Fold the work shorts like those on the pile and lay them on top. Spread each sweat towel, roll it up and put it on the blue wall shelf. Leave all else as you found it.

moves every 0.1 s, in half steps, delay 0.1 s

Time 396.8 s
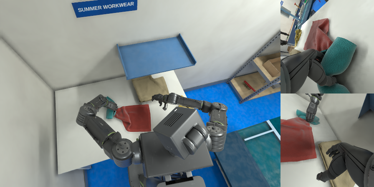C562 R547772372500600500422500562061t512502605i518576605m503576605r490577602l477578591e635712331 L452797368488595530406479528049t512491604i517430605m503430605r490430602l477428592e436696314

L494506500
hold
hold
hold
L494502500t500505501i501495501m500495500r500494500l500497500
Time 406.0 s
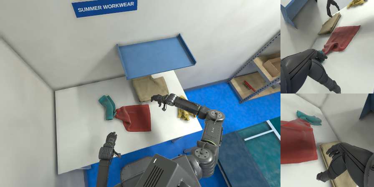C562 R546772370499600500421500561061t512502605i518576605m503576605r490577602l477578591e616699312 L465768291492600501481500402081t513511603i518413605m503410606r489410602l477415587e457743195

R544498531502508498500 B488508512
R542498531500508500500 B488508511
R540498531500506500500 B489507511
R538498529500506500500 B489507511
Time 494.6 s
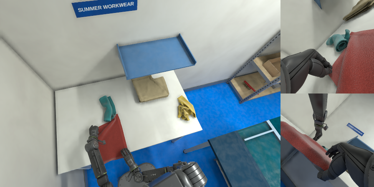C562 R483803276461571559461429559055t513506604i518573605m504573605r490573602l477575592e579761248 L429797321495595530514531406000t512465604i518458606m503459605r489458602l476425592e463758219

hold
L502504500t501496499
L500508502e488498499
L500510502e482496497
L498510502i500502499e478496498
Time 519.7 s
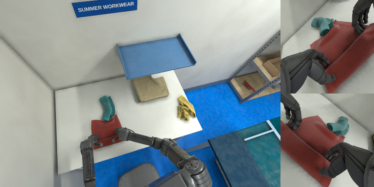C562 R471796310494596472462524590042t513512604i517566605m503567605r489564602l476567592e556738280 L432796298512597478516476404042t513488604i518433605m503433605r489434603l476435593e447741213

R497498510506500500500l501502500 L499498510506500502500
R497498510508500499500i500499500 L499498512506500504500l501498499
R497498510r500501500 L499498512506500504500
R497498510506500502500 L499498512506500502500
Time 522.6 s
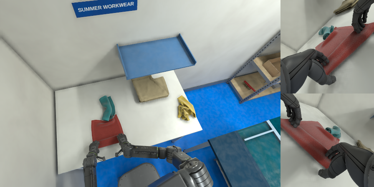C562 R475799299487599504462491592043t513511605i517567605m503567605r489567602l477569592e565743269 L435799287503599510517509402042t513488604i518433605m503433605r489433602l477431592e452745188

R502506498m500500501
hold
R502504498500500500500m500499501
Ri500500501 Lm501500500
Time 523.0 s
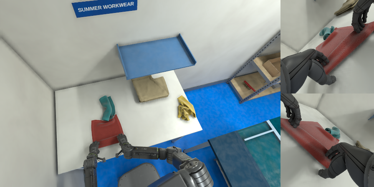C562 R475799299486599506462489592043t513511605i518567605m503567605r489568602l477569592e565743269 L435799287503599511517511402043t513488604i518433605m503433605r489433602l477431592e452745188

hold
hold
R500502504t500505500i500495500m500495500r500495500l500496500 L500500506t500495500i500505500m500505500r500505500l500506500
R499502508i500494500 L501498510
R497502510t500505500i500494500m500495500r500495500l500496500 L501498512t500495500i500505500m500505500r500505500l500506500
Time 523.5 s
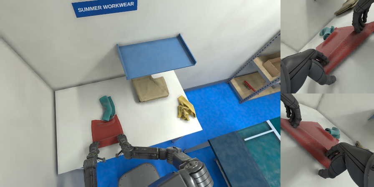C562 R475799299486599506462489592039t513514605i517565606m503565605r489566602l477567592e565743269 L435799287503599511517511402038t513486605i518435605m504435605r490435602l476435592e452745189

R497502508t500505500i500493500m500495500r500495500l500496500 L501498510t500496500i500505500m500505500r500505500l500506500
R499502508t500505500i500492499m500495500r500495500l500496500 L501500508t500496500i500505500m500505500r500505500l500506500
R499502508t500505499i500492499m500495500r500495500l500496500 L499500508t500496500i500504500m500505500r500505500l500505500
R499502508t500505500i500493500m500496501r500496500l500496500 L499500508t500496500i500505500m500505500r500505500l501505500
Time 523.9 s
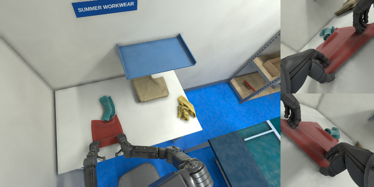C562 R474799301486599506462489592026t513519605i517557606m503559605r489559602l477562592e564743270 L434799289503599511517511402027t513481605i518442605m504442605r490441602l476442592e452745190

R498502506t500504500i500494500m500496501r500496500l500496500 L498498506t500495500i500505500m500505500r500505500l501505500
R498502506t500504500i500494499m500496500r500496500l500495500 L500498506t500495500i500504500m500504500r500505500l500505500
R498502506t500505500i500492499m500495500r500496500l500495500 L500498506t500495500i500505500m500505500r500505500l500505500
R498502506t499505500m500495500r500496500l500495500 L500500506t500495500i500505500m500505500r500505500l500505500
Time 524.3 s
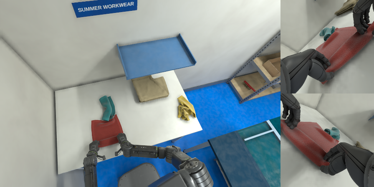C562 R474799302486599506462489592016t513523605i518551606m503553605r489554602l477557592e563743270 L434799291503599511516511402017t513476605i518447605m504447605r490447602l477448592e452745192

R500502506t499506500i500494500r500496501l500494500 L500500506t499494500i500505500m500505500r500506500l500505500
R500502504t500508499i500493499m500495500r500496501l500494500 L500500504t499493500i500506500m500505500r500506500l500505500
Rt500508499i500493499m500495500r500496500l500494500 Lt499492499i500506500m500505500r500506500l500505500
Rt500508499i500493498m500495500r500494500l500494500 Li500507500m500505500r500506499l500505500
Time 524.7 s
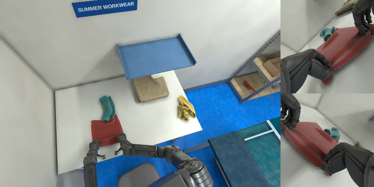C562 R473799303486599506462489592007t513527605i518546606m503548605r489549602l477549592e563743271 L434798292503599511517511402009t513474606i518451606m503452605r489453603l477454592e452745192

Ri500493498m500495500r500494500l500494500 Lt499496499i500508499m500506500r500506499l500505500
Rt499502499m500494500r500494500l500494500 Li500509498m500506500r500506500
Ri499498500m500494500r500493499l501495500 Lm500507499r500504500
Rt499506498m500498499 Lt500491498i499504499m500502499
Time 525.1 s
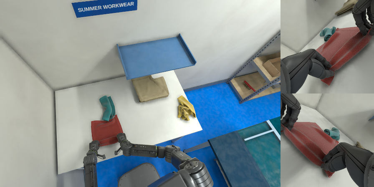C562 R473798303486599506462489592004t513527606i518543606m503544606r489543603l476542592e563743271 L434798292503599511517511402006t513475606i518457606m503457606r489460603l476460592e452745193

Rt500512497i499496498m500498498 Lt500485496i499507498m500503498
Rt501518495i499493498m501497498 Lt501479493i498510496m501504497
R502500500496500498500t501521493i499491497m501496498r501498500 L500498500496500500500t501477492i498511495m501505497
R502494502492502497500 L500490502492500499500
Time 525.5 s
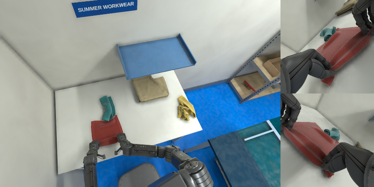C562 R473799303486599506462489592002t513529605i517543606m503543605r489540602l477540592e563743271 L434798292503599511516510402003t513473606i517457606m503458605r489461602l476460592e451745193

R501484508484504495500 L497482508484500497500
R497476516477506492500 L495474514476500496500
R496468522471506490500 L493468521470500494500
R494468527467504490500 L494466527467500492500
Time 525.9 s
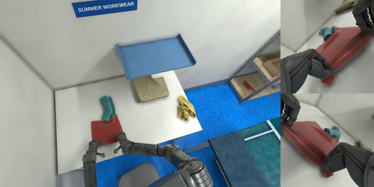C562 R473796305490599497464499593001t513529605i517542605m504543605r490538602l477540592e560741273 L434796293505600501517500401003t512472605i515456606m504458605r489462602l476460592e449744198

R492470533465502492500m500495498 L492470533467500492500
R491476537464502495500 L491474539467498490500
R489482543468500498500e469468548 L489482543469498492500
R487490545472500500500t502520493e470464552 L487490545473500494500
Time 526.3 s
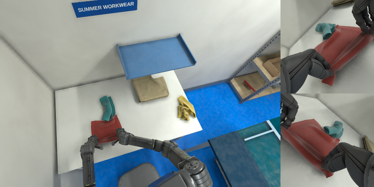C562 R472792310494597477466519592001t513529605i517542605m504543605r490538602l477540592e556738280 L432791298510598483517481403002t512472605i515457605m504458605r489462602l476460592e446741212

R489500545480500499500e469464548 L489500545482500495500e480464580
R491510541486502499500e468470534 L489508541488500497500e479464568
R492514535492502499500 L490514533e484470553
R494518525i500490496 L494516523496500498500e489478539
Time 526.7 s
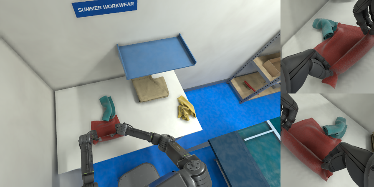C562 R469792317494594466466530589000t513529605i517542605m504543605r490538602l477540592e551732286 L430792305513595472516470406002t512472606i515457605m504458605r489462602l476460592e443735224

R497514514 L497514514e494484527
L498508506500500500500
R500502502m500494497
L502500500
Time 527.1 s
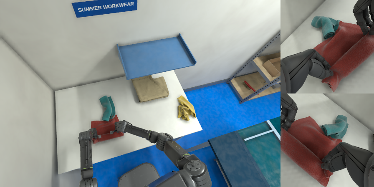C562 R469795319495594465466531589001t514529605i519541605m504543606r490538602l477540592e549732286 L429794308514595471516469406002t512472606i515457605m504458605r489462602l476460592e442734227

L502500498
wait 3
R500498504502500500500t500518494i498494497m501497498r499503500l499502500 L500498504502500502500t502482494i501509497m500501499r500498500l500498501
R499500508504500502500t499504498i499506501m500508500r499510501l496512502 L501498510504500502500t501495497i502496500m499491501r499487502l498489502
R497500512506500502500t499489499i500521502m500516500r498523501l498523501 L499500512504500502500t501510499i503480501m500484501r499476501l498479501
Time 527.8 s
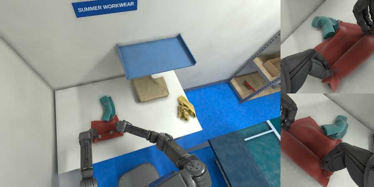C562 R468795320494594466466531589001t514529605i519542605m503544606r489540602l477541592e548731287 L429794308513595471516470406003t512472605i516456606m504457605r489460602l476459592e442734227

R497502512506500502500t499483499i500523501m500518500r500522500l500523500 L499500512506500502500t501516499i502478499m500482500r499477501l501475499
R497500510506500500500t500482500i499520499m500516500r501514499 L499500512506500502500t500517500i501481499m500484500r501487499l502483498
R497500510506498500500t500490500i499510498m500510500r501510499 L499498512506500502500t500509500i500492499r501492498l502491499
R499498510506498502500l502504499 L499498512506500502500m500495500l501496499
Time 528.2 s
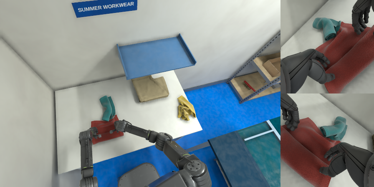C562 R467795322494595469466528590038t513513605i518565606m503564606r489562602l475565593e547731287 L429795311512596474516472405039t513486604i518434605m503436605r489437603l476434592e442733228

R499498512506500502500 L499498512506500502500
R497498512508500501500 L499498512506500504500
R497498512 L499496512506500504500
R495498512508500499500 L497498512506500502500
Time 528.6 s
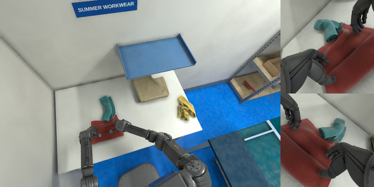C562 R467795325494596472466524591043t513511605i518567605m503567606r489568602l477568592e547730287 L428795313511597477516476404042t513488604i518433605m503433605r489433602l477431592e443733229

R497496512506500500500t500501500 L497498512506500502500
R497498512506500502500 L499498512506500502500
R497498510506500502500 L499498512506500502500
R498498506
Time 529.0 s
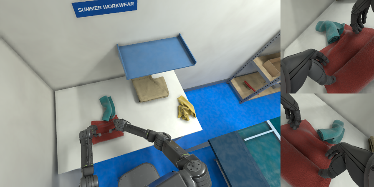C562 R466795327494597476466521592042t513512605i518567605m503567606r489568602l477568592e545730287 L427795315510598481516479404042t513488604i518433605m503433605r489433602l477431592e443732230

hold
hold
hold
hold
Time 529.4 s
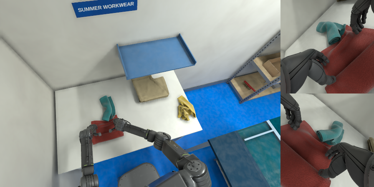C562 R465795328493597477465519592042t513512605i518567605m503567606r489568602l477568592e545730287 L427795316510598482516480403042t513488604i518433605m503433605r489433602l477431592e443732231

hold
hold
L502496496
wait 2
L502498498
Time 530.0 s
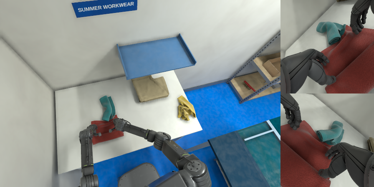C562 R466795328493597477466519592042t513512605i518567605m503567606r489568602l477568592e545730287 L427794316510598482516480403042t513488604i518433605m503433605r489433602l477431592e443732230

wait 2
R504490496506498500500 L502490496504500502500
R505480492510498499500 L503480490508500503500
R509474479516498501500 L504476478514500505500
R512474467516500501500 L508476465517500507500
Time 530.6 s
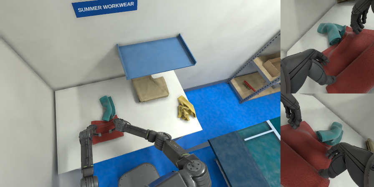C562 R466793327494598481465515592042t513512605i518567605m503567606r489568602l477568592e547731287 L427792315509599486517485403042t513488604i518433605m503433605r489433602l477431592e443734226

R517482457514500501500 L511482453
R518490449 L514490445508502503500
R520496444504500502500 L516496443
R518498443502500502500 L516498443
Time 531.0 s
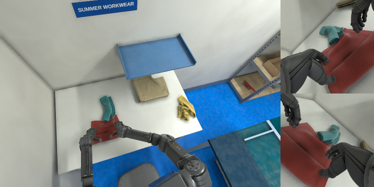C562 R469791319493599488465509593042t513512605i518567605m503567606r489568602l477568592e554734284 L429790307506599492517491402042t513488604i518433605m503433605r489433602l477431592e442739215

R520500442502500502500 L516498443504500500500
R518502445504500502500 L516500445
R515516455510500503500e523514480 L513514455510500501500
R510530469517500507500 L510530467518500503500
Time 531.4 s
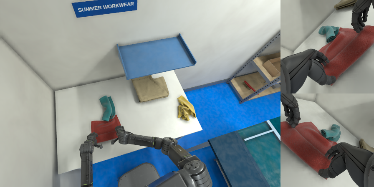C562 R471791311492599491465506593042t513512605i518567605m503567606r489568602l477568592e558738280 L431791299506600495517494402042t513488604i518433605m503433605r489433602l477431592e443741204

R509542481525500508500 L507542479526500504500
R505542490527500510500 L505544488528500504500
R503534492527500510500 L503534492526500504500
R504522494523500508500 L502522494522500504500
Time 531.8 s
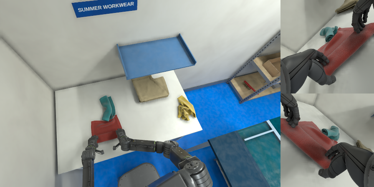C562 R472798309487599505465491593042t513512605i518567605m503567605r489568602l477568592e560740276 L432797297504599509516509402042t513488604i518433605m503433605r489433602l477431592e446743197

L502512496516500503500
hold
Rm501500500r501499500
hold
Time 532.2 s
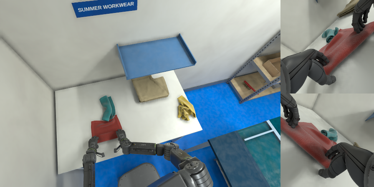C562 R472799309485598511465484592042t513512605i518567605m503567605r489568602l477568592e561741274 L432799296502599516516516403042t513488604i518433605m503433605r489433602l477431592e446743195

hold
Ri499499500
Rt500503500i499497500m500497500r500497500l500499500 Lt500496500i500503500m500502500r500503500l500504500
R498502504t500505500i500495500m500495500r500495500l500497500 L500498504t500494500i500505500m500505500r500505500l500506500
R497500508t500505500i500495500 L501498510l500506500
R497500508t500505500i500495500m500495500r500495500l500497500 L499498512t500495500i500505500m500505500r500505500l500506500
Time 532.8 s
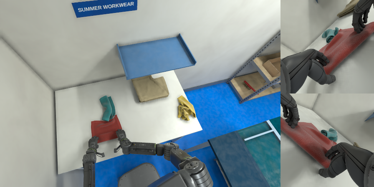C562 R472799309485598511465484592036t513515605i518564605m504564605r490565602l477566592e560741274 L432799297502599517516516403036t513484604i518436605m503436605r489436602l477435592e446743196

R499500508t500505500i500495500m500495500r500495500l500497500 L499498510t500496500i500505500m500505500r500505500l500506500
R499500508t500504500i500495500m500496500r500495500l500497500 L501498508t500496500i500505500m500504500r500504500l500505500
R499500508t500505500i500495500m500496501r500495500l500497500 L501498508t500496500i500505500m500504500r500504500l500505500
R498500506t500505500i500494500m500496501r500495500l500497500 L501498508t500496500i500505500m500504500r500504500l500505500
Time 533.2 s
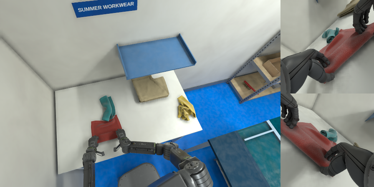C562 R471799311485598511465484592026t513520605i518559605m504558605r490559602l477563592e560741275 L431798299503599516516516403025t513479605i518442605m503442605r489441602l477442592e446743197

R498500506t500505500i500494500m500496501r500495500l500496500 L501498508t500496500i500505500m500504501r500504500l500505500
R498500506t500506500i500494500m500495500r500495500l500496500 L501498508t500496500i500505500m500504501r500504500l500505500
R498500506t500507499i500493499m500494499r500495500l500495500 L498498506t500496500i500505500m500504501r500504500l500505500
R498500506t500509499i500493499m500494500r500494500l500495500 Lt500495500i500506500m500505500r500504500l500505500
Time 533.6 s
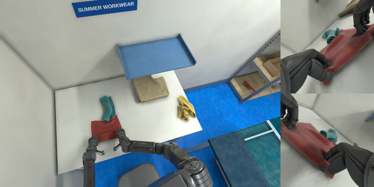C562 R471798312485598511465484592019t513522606i518554606m504554606r490554602l477558592e559740275 L431798300503599516516516403016t513476605i518448606m503448605r489447602l476448592e446743199

Rt499504499i500493500r500494500l500494500 L500500502t500494500i500506500m500506500r500504500l501505500
Ri500494500m500494500r500494499l500494500 Lt500493499i500507499m500506499r500504500l501505500
Ri500492499m500493499r500493499l500494500 Lt500491499i500508499m500506499r500504500l500505500
Ri500491498m500493499r500493499l500494500 Lt500496499i500507499m500507499r500504500l500505500
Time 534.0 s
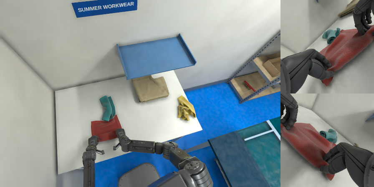C562 R470798313485598511465484592016t513520606i518549607m503549606r490549603l477551592e559740276 L431798301503599516516516403009t513474606i518453606m503452606r489451602l477455592e446743199

Rt500509499i500495499m500498499r500493499l500493500 Li500507499r500504500l500505500
Rt500516496i499494497m500497498r500493499l500493499 Li499507498m500507499r500505500
Rt501522494i499491496m500496497 Lm500507499r500505500
Rt501524493i499489496m500495498 Lt500494499i499502499m500503499r501506500
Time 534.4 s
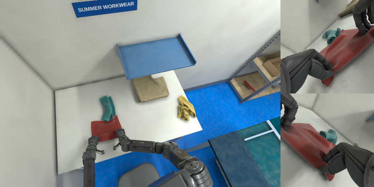C562 R470798313484598511465484592012t514521606i518545606m503547605r489543603l476543592e559740276 L431798301503599516516516403005t513475606i518459605m503457606r489456602l477460592e446743199

Ri499491497 Lt500487497i499505498m501502498
Lt501481495i499508497m501503498
Rl500499500 Lt502478493i499509496m501505497
Ri499490497m501496499r500497499
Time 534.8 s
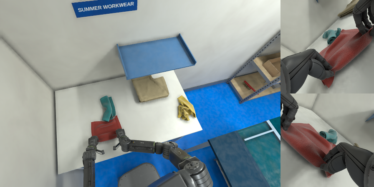C562 R470798313485598511465484592006t515526605i518544606m503545605r489542603l476541591e559740276 L431798301503599516516516403003t513474606i517459605m503457606r490460603l477460592e446743199

R502502500496500498500 L500498500496500500500
R502496502492500497500t500519493i499490496r501496499 L500492502492498499500
R500490506486502495500t500520493i499490496m500495498 L498486506484498497500
R499482510477502492500 L499478510476498496500
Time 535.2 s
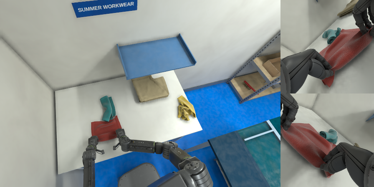C562 R470798313485599509465487593006t514526605i517544606m504545605r489541603l476540591e558740277 L431797301503599514517513402002t513472605i517458605m504457605r490461603l477460592e446743201

R497476516471502490500 L497472514472498496500
R497472518469502490500 L497472518468498494500
R496472524467502490500 L496472524468498494500
R494474529467502492500e473470538 L492474531467498492500
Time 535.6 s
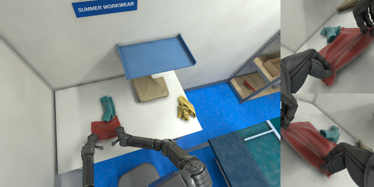C562 R470794315491599493466503594005t514526605i517544606m503544605r489540603l476540591e555737281 L430794303506600497518496402002t513472605i517458605m504458605r490461602l477460592e444741209

R490476535466502494500 L491476537469498490500
R489480539468502496500 L489480541469498490500
R489486543470500498500 L489486543471500492500
R489494543476500500500 L489492543477500494500e484448589
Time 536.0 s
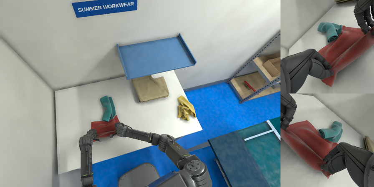C562 R468791320494597475467522592005t514526605i517543606m503544605r489539602l476540591e550732287 L429790309511597480518478404001t513473605i516459605m504458605r490461602l477460592e442735224

R489502541482500499500 L489500541484500495500e488448581
R489508539488502499500 L489508539490500497500e495450575
R492512535 L490512533494500498500
R494514527 L494514525
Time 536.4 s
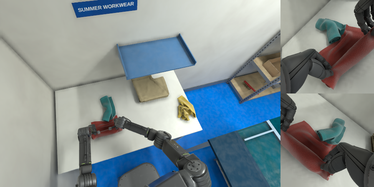C562 R466792327495593465468532589005t514526605i517543606m503544605r490539602l476540591e543727289 L427791315514594470517468407001t513473605i516459605m504459605r490461602l477460592e440727236

R499512516498500500500 L497512514
hold
hold
hold
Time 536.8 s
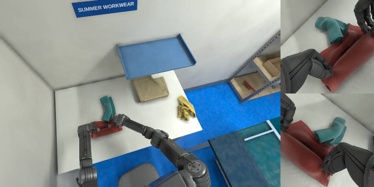C562 R465794330495593463468533589005t514526605i517543606m503544605r490539602l476540591e540726290 L426793318514594469517467407001t513473605i516459605m504459605r490461602l477460592e441724240

hold
R500496504504500502500t500520494m500497499r500499500 L500496504502500502500t502481493m500503499l500499500
R499494510506500502500t499512496i500498499m500503500r499506501l498506502 L501496510504500502500t501489496i501502499m500496500r499493501l498494501
R499494512506500502500t499497499i501513501m500514501r499515501l498518502 L499494512506500502500t500504499i502486501m500486501r499484502l497484502
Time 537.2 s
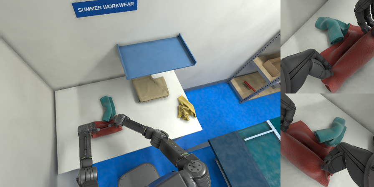C562 R465793331494593465468531589006t514526605i517544606m503545605r489540603l476542592e540725290 L426793319514595470517468407002t513473605i517458605m503458605r490460602l476459592e442724240

R499494512506500502500t498487499i501522500m500520500r498527501l501524501 L499496512506500502500t500514499i501478501m500478501r499475501l500475500
R501494510506500502500t498484500i500520499r501519499l502520499 L499496510506500502500t500517500i500480500m500483500r500477500
R501496510508500501500t499488500i500513499m500511500r502509498 L499496508506500502500i499485499m500487500r501487498
R501496510508500499500t500495500i500505499r501505499l501506499 L499496510508500503500t500505500i500493499m500494500l502494499
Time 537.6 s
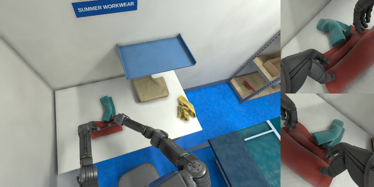C562 R465793333494595468467528590040t512513605i518566606m503565605r489563602l476566592e540725290 L425793321513596474517472406038t513487605i518436606m503436605r489434603l476435592e442723241

R501496512508500499500m500502500 L499496510508500503500
R499496512508500501500r500503500 L499498512
R499496512 L499496512506500502500l500499500
R499498514506498502500 L499496512506500502500
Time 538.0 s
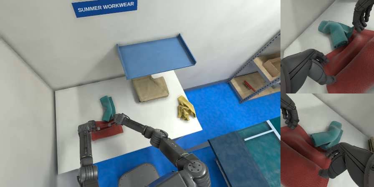C562 R464793336493596472467524591043t512511605i518567605m503567605r489567602l477569592e539725290 L424793324512597477518475405043t513488605i518433605m503433605r490433602l477432592e442723243

R499498514508498499500 L501496512508500503500i500501500
R499498512508500499500 L501498510508500503500
R501498508508500501500 L499498508
R502498506 L500498504504500502500
